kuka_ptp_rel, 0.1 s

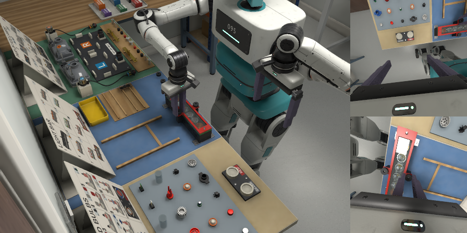R joints 81 17 -89 107 -99 91 -8, 370 -15 904, 0 -1 -100, 99 13 0, 24. L joints 169 82 -126 131 -53 115 -126, 241 339 1142, 0 0 -100, 0 -100 0, 128. Torso joints 383. Base. Camera 876 857 1908, -34 -61 -72, -86 51 -2

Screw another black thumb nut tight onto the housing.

R: PTP_REL {A1 -0.56, A2 -0.13, A3 0.46, A4 -0.07, A5 -0.51, A6 0.56, A7 12.39}
R: GRIP(13.8)
